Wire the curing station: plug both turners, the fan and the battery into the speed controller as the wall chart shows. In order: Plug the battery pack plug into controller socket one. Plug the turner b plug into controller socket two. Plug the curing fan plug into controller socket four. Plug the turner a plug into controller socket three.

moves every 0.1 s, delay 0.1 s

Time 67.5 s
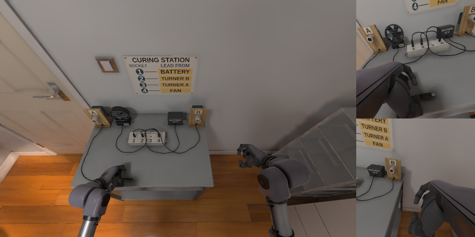C554 R571655305459591503527509596011t515528608i523565610m505543574r489540566l473537560e586651209 L433694293541591500519491402011t515472608i522435610m505456574r489460566l473462559e424652187 E500554

L506516500
L502512500
L501509500
L500504500
hold
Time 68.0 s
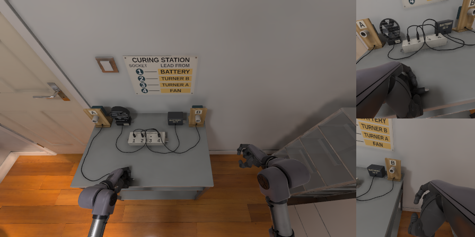C554 R571655305459591503527509596011t515528608i523565610m505543574r489540566l473537560e586651209 L435701293541591500519491402011t515472608i522436609m505456574r489460566l473462559e428653188 E500554

hold
Lt500495500i500503500
Lt500494500i500505500
hold
Li500505500
Li500505500
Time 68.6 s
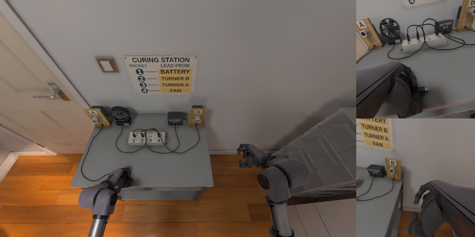C554 R571656305459591503527509596011t515528608i523565610m505543574r489540566l473537560e586651209 L435701293541591500519491402004t516467608i522440609m505456574r489460566l473462559e428653188 E500554

Lt500499500
Lt500500499i500502499
Lt501493496i500507495m500500497r500500498l500500498
Lt502487493i499512492r500500497
Li499511493m500500497l500500497
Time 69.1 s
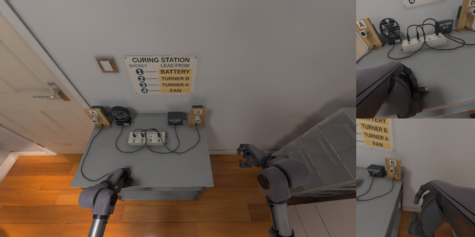C554 R571656305459591503527509596011t515528608i523565610m505543574r489540566l473537560e586651209 L435701293541591500519491402001t516466607i522444608m505456573r489460565l473462558e428653188 E500554

Lt501491497i499507497m500500497r500500497
Lt501494499i499505499m500500497r500500497l500500498
Lm500500497l500500498
Lt502494498i500506497m500500497r500500497l500500498
Lt502492497i499508496m500500497l500499498
